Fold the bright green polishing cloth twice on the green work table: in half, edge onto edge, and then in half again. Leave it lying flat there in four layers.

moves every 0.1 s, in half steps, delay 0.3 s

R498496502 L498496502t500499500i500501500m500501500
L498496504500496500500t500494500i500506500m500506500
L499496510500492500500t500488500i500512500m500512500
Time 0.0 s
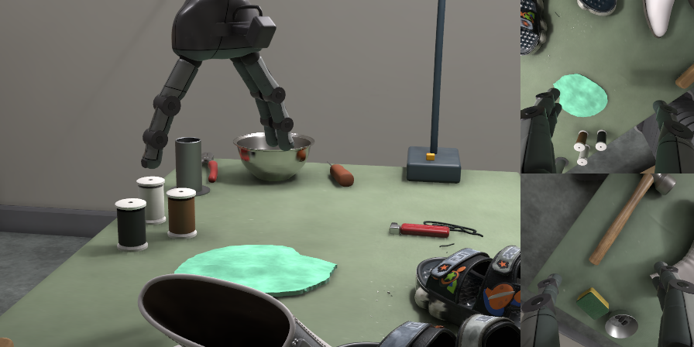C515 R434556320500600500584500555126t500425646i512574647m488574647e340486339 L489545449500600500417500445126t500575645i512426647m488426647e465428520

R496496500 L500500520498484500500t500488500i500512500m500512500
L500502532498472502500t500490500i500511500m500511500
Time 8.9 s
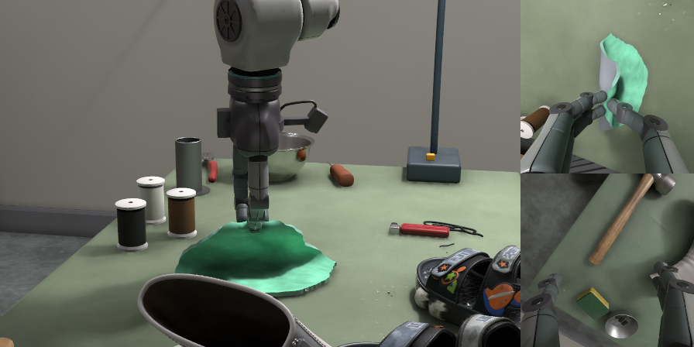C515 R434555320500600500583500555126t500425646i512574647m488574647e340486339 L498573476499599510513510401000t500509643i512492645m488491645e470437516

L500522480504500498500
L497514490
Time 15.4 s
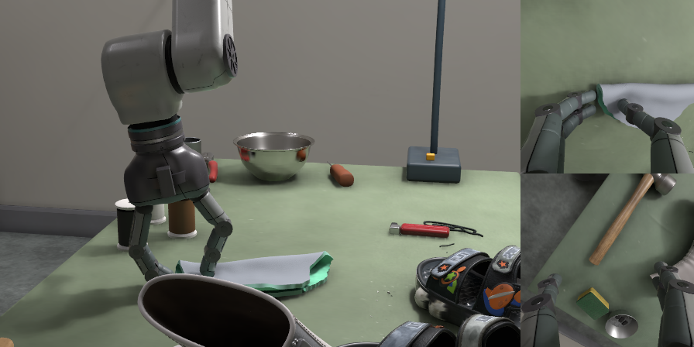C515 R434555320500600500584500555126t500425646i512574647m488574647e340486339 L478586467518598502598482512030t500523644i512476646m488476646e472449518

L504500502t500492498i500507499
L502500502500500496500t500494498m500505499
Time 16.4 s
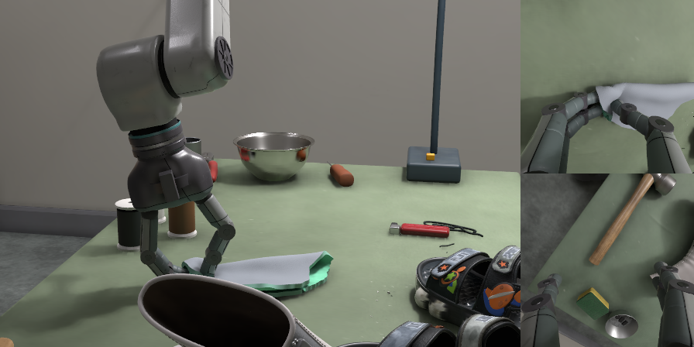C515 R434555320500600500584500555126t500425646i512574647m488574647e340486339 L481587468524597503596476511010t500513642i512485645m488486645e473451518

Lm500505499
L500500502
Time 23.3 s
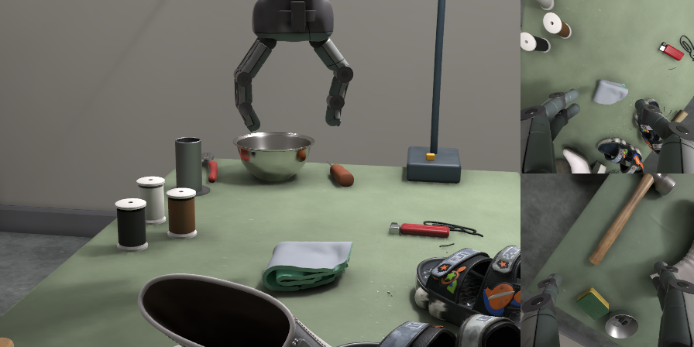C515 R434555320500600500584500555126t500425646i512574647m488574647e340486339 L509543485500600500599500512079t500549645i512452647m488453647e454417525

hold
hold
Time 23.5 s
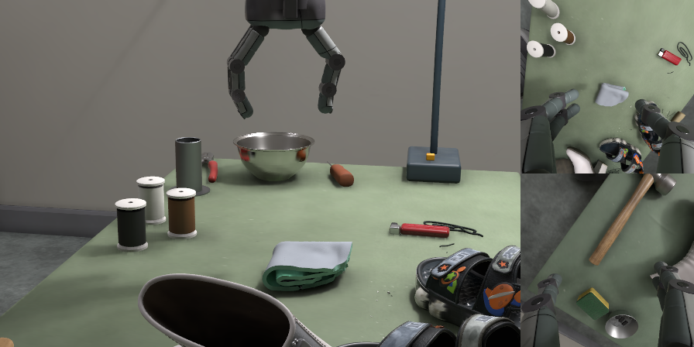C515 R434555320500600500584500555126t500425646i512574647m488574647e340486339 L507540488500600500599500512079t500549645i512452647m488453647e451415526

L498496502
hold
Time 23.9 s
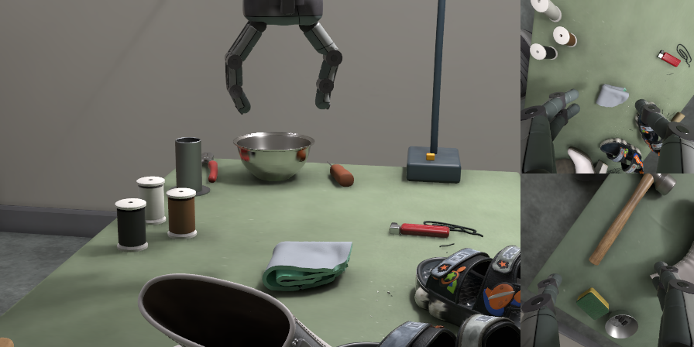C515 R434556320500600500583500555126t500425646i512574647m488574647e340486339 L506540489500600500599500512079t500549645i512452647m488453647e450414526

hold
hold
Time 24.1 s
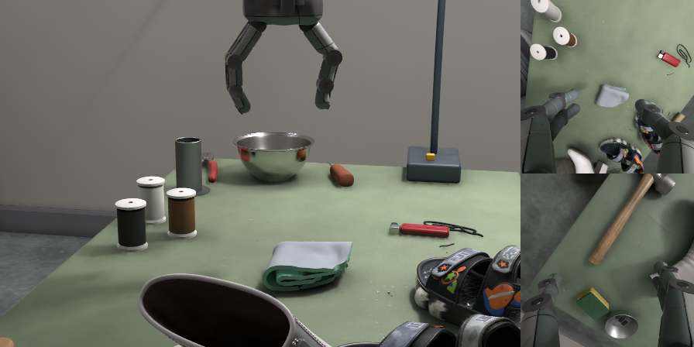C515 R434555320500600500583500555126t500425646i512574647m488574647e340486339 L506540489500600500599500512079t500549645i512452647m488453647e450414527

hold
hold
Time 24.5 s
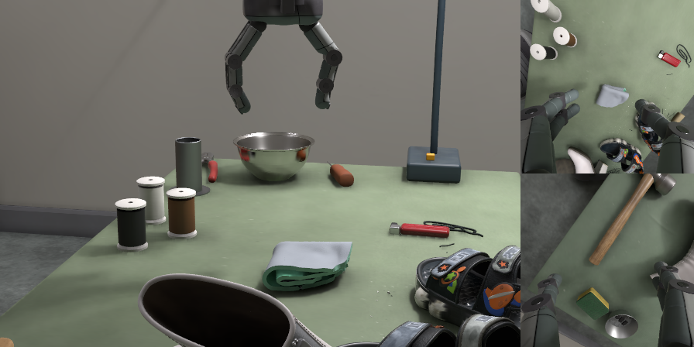C515 R434555320500600500583500555126t500425646i512574647m488574647e340486339 L506540489500600500599500512079t500549645i512452647m488453647e450414527

done
